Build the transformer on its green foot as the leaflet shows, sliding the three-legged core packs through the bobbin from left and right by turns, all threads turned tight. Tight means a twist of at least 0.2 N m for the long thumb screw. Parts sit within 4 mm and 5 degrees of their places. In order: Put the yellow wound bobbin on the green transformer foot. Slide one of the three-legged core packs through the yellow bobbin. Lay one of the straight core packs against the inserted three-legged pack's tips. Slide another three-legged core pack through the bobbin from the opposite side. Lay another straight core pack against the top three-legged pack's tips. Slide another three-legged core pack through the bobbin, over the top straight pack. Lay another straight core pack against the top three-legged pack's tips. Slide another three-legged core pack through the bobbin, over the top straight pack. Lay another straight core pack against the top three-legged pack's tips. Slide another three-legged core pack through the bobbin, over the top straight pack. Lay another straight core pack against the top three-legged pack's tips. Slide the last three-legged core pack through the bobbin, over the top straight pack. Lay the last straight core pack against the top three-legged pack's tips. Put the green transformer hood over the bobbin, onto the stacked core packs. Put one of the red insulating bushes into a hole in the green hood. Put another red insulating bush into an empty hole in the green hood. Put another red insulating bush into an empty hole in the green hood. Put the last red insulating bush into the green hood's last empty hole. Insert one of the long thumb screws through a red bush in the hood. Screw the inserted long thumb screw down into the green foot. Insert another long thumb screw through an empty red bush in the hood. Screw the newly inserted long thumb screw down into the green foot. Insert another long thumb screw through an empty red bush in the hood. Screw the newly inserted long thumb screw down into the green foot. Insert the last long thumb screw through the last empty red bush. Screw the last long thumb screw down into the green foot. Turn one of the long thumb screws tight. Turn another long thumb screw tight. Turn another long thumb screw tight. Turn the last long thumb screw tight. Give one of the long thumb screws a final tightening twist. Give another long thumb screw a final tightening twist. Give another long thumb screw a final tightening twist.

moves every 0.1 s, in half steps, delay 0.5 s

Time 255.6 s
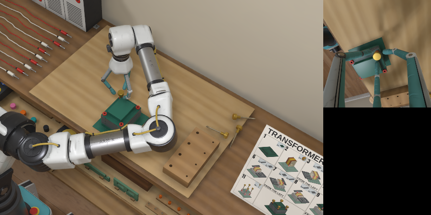C554 R482857528500600500596501527037t500475699i522512699m478513699e514805448

R496496501500448500500t500498501i502501501m502499501
Rm503498500
Rt500506498i493496498m505497498
Rt500511497i487493496m510494496
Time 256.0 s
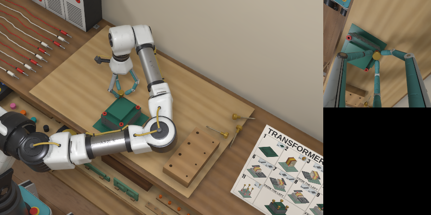C554 R483857528500600500539500592023t500481699i516509699m485509698e515807448

Rt500513496i485491495m513493495
R497498499500508500500m514493495
R497498499499550498500
R497498499499598498500m513492495
